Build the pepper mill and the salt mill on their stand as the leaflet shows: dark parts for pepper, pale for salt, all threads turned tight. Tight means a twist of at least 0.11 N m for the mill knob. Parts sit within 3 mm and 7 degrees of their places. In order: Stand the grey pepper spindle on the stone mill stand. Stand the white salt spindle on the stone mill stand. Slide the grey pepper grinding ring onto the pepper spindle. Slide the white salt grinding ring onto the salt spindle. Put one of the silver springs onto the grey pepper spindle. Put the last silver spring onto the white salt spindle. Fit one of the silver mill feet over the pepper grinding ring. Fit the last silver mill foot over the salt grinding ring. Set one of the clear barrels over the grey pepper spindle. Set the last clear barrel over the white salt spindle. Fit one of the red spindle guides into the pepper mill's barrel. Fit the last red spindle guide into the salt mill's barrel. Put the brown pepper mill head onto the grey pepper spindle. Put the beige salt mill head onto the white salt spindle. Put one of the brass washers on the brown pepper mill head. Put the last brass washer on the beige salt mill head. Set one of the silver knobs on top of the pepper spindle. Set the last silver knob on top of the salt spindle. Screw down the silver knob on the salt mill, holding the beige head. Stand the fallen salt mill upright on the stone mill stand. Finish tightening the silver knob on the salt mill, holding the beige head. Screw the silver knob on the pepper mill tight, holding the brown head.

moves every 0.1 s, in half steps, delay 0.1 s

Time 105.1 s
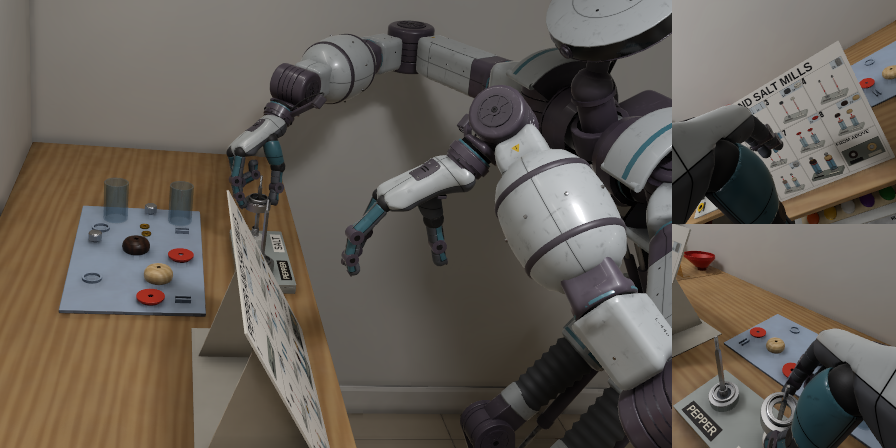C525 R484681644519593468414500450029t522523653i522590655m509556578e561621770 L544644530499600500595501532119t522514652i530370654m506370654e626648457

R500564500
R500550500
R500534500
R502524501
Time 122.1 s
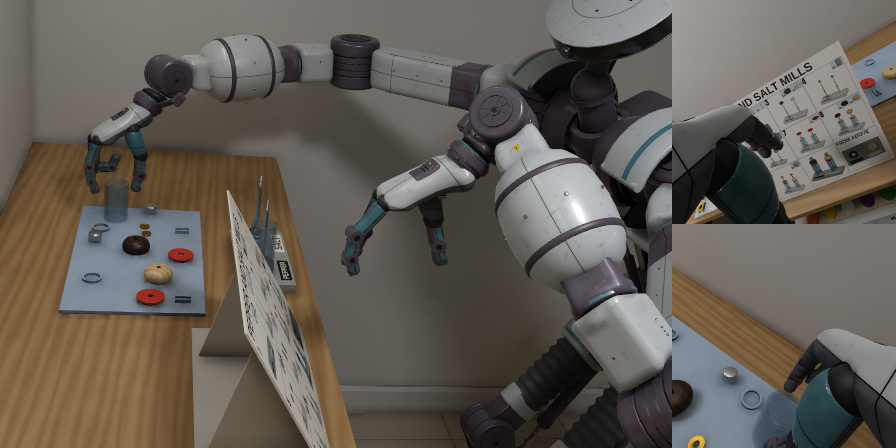C525 R409687658508598481408500461040t521517653i522599654m509555593e527626737 L544644530499600500595501532119t522514652i530370654m506370654e626648457

Rt500505500i500495500
Rt500509500i500492500
Rt500511500i500490500
Rt500510500i501489500
Rt500498500i500500501
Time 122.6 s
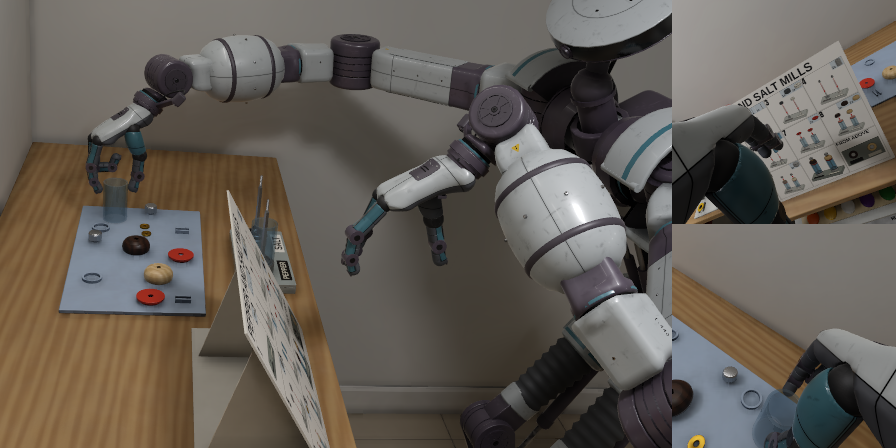C525 R409687658508598481408500461029t521524653i522592654m509555593e527626737 L544644530499600500595501532119t522514652i530370654m506370654e626648457

Rt501501499i500497499m500500499
Rt501506499i501494499m500499496
R500498500t501509498i501492498
R500486500t501508499m500500496e500488500
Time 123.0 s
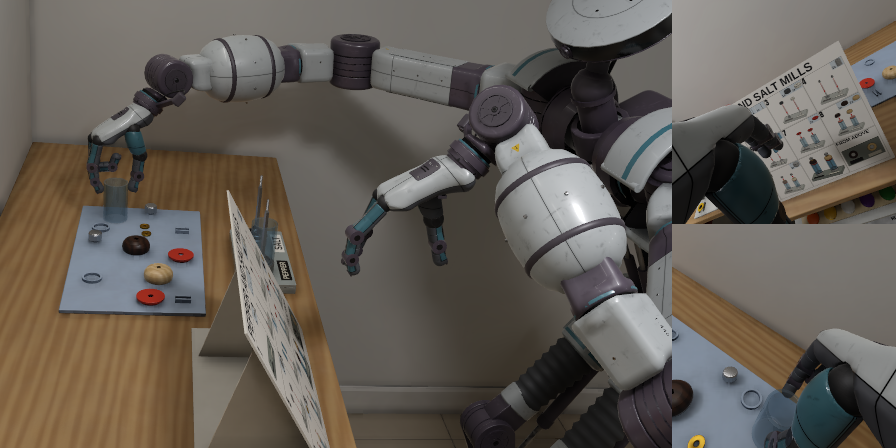C525 R409687658508598481408500461029t521523653i522591655m509554591e527626737 L544644530499600500595501532119t522514652i530370654m506370654e626648457

R504468500t501510499i501491499m500500496e505480507
R517442497m500500496e512472517
R538426497m500500496e518472527
R562416493t500509499m500500496e530468542
